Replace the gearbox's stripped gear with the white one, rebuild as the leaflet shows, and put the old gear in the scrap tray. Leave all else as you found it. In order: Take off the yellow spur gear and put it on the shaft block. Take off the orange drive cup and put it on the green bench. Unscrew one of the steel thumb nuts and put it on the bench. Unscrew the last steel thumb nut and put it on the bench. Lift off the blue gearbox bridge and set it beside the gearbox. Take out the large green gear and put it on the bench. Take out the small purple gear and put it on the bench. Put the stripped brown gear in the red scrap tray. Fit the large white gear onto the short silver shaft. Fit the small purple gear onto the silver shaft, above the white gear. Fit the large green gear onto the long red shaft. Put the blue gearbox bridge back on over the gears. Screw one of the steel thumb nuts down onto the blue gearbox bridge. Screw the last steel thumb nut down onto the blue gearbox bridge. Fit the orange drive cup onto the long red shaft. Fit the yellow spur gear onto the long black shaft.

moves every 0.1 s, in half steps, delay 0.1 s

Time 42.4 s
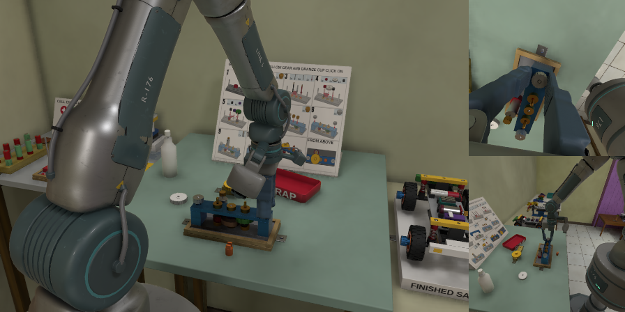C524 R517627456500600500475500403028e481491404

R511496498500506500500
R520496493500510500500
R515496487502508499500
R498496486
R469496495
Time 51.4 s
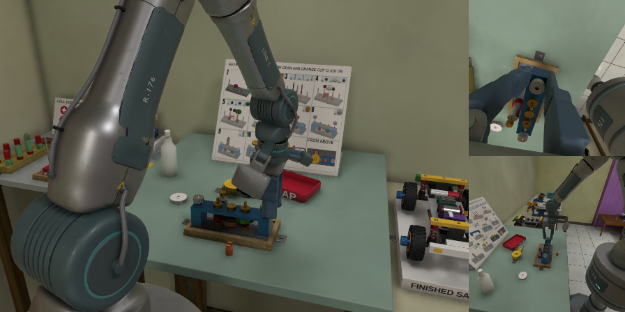C524 R520627454500600500470500405028e482491403

R451496508
R465498514
R494498511
R526498499
R544498486
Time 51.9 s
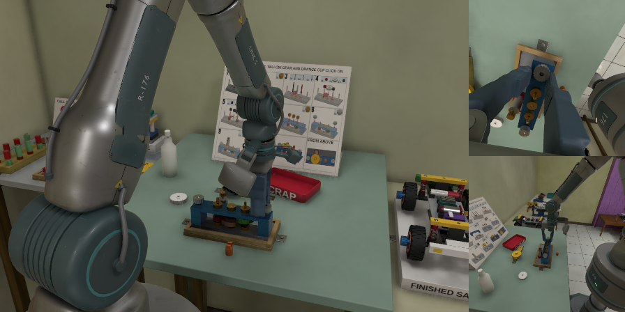C524 R516627457500600500470500405028e480491404

R531496481
R507498483
R481496493500506500500
R470496502500510500500
R480498507500508500500
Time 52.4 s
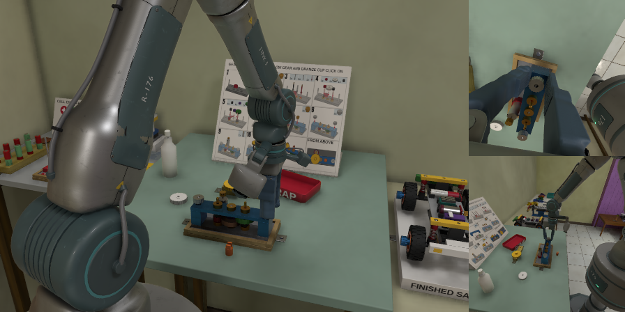C524 R517626455500600500467500406029e481490403

R495498507
R501498504
hold
hold
R499498498500500500494
hold
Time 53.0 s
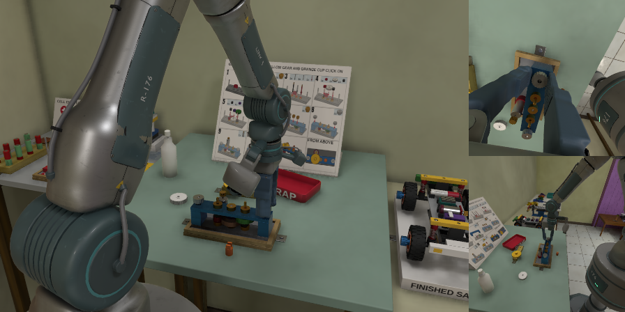C524 R517627456500600500465500406028e481491404

hold
hold
R499496498502492499500
R500496497502476499497
R502494496500464500500
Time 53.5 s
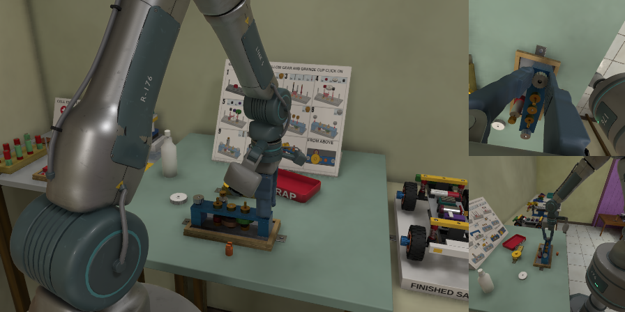C524 R517627456500600500473500404024e481490403

R502494496500460500500
R500494497500470500500
R500496497499486498500
hold
hold
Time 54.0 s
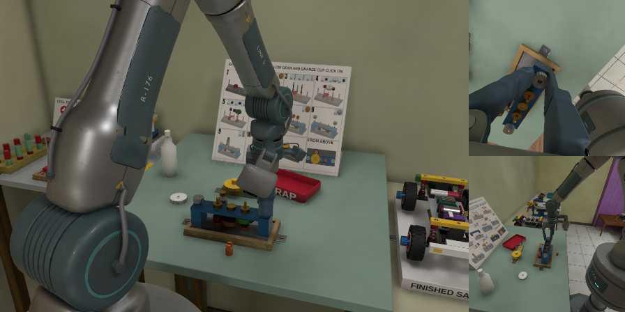C524 R518626456500600500494500400024e481490403

hold
R497480497
R496462495
R494448487502504499500
R491448474500510500500
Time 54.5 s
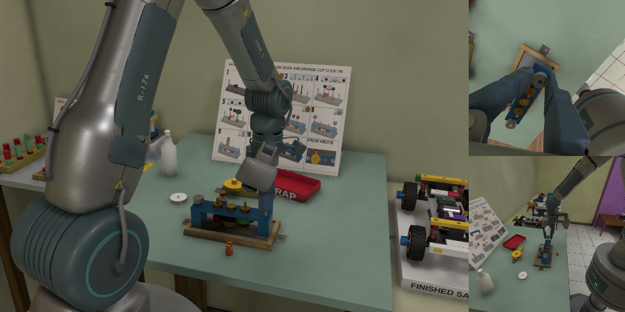C524 R517620455500600500493500400024e478488399

R480462446501520502500
R472482421501528502500
R473506420500526500500
R478530437500522500500
R487560466
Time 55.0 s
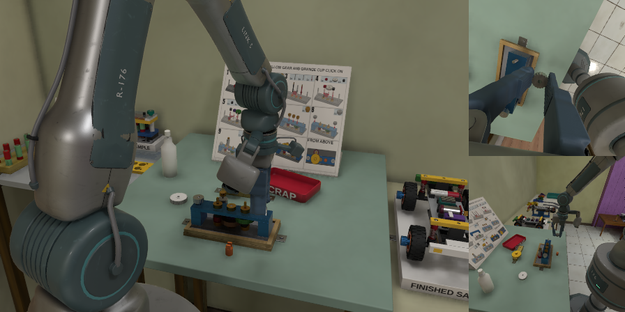C524 R512618438500600501472501404024e473482388

R494582487497504500500
R497594497
R499592498500500500500
R499570496
R499546496
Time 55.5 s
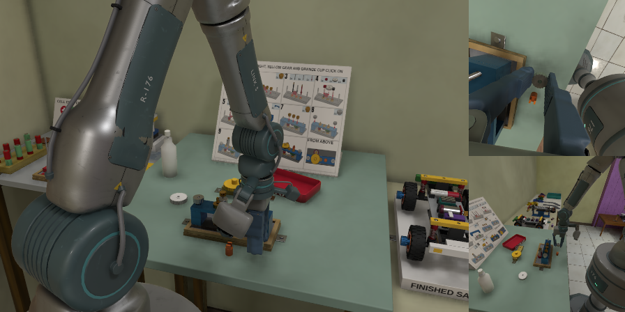C524 R511641437500600500470500405024e485491403

R497524497
R496512498
hold
R497500497
hold
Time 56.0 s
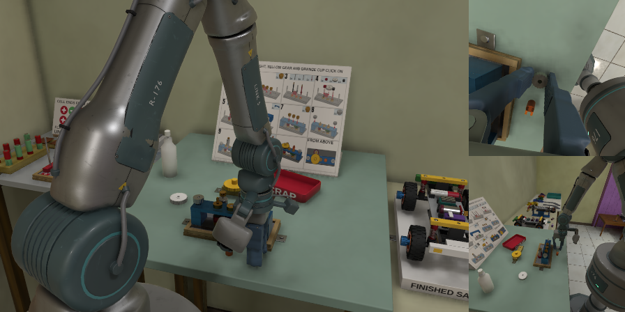C524 R511645437500600500470500404024e487494406

hold
R499498498500500500506
hold
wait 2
R497488497
R498474494
